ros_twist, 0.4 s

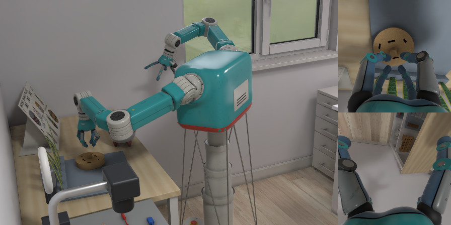R 418 -195 256, 35 9 -93, 89 27 37, 126, tips 0 -94 107, 94 0 109, 0 95 109, -95 0 109. L 440 448 112, 1 0 -100, -99 -12 -1, 31, tips 0 25 121, 19 0 120, 0 -20 120, -19 0 120. Base. Camera -779 1820 920, 47 -81 -35, -88 -48 -5

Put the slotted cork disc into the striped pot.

right_twist: {linear: {x: 0.000, y: 0.000, z: 0.000}, angular: {x: 0.00, y: 0.00, z: 0.00}}
right_gripper: {position: 0.126}
right_thumb: {thumb_x: 0.000, thumb_y: 0.000, thumb_z: 0.000}
right_index: {index_x: 0.000, index_y: 0.000, index_z: 0.000}
right_middle: {middle_x: 0.000, middle_y: 0.000, middle_z: 0.000}
right_ring: {ring_x: 0.000, ring_y: 0.000, ring_z: 0.000}
left_twist: {linear: {x: 0.002, y: 0.000, z: -0.001}, angular: {x: 0.00, y: 0.00, z: 0.00}}
left_gripper: {position: 0.046}
left_thumb: {thumb_x: 0.000, thumb_y: 0.000, thumb_z: 0.000}
left_index: {index_x: 0.000, index_y: 0.000, index_z: 0.000}
left_middle: {middle_x: 0.000, middle_y: 0.000, middle_z: 0.000}
left_ring: {ring_x: 0.000, ring_y: 0.000, ring_z: 0.000}
cmd_vel: {linear: {x: 0.000, y: 0.000}, angular: {z: 0.000}}
